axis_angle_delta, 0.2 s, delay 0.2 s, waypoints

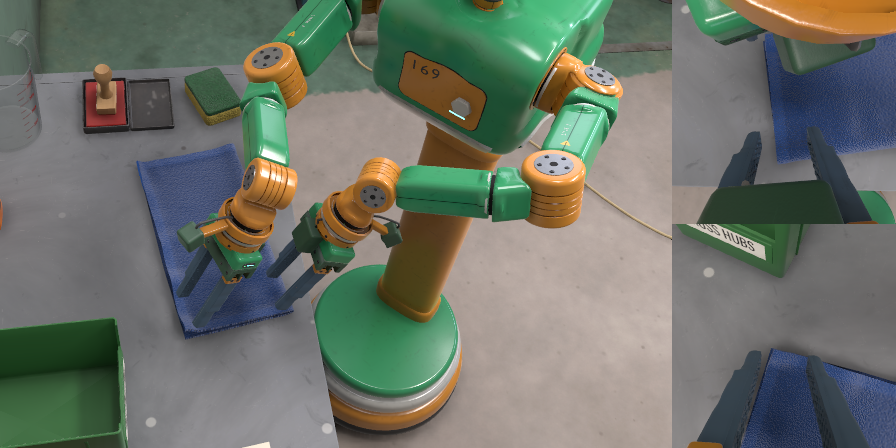R 552 -109 943, 41 -19 -89, -42 -91 0, 40. L 460 -33 947, 36 -31 -88, -64 -77 1, 40. Camera 959 266 1910, -53 -25 -81, -56 82 11

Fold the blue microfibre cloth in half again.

right position: -0.3 0.4 -3.5; rotation: -0.91 0.16 -0.38 0.1
left position: 0.3 -0.4 -3.5; rotation: 0.09 0.51 0.85 0.3
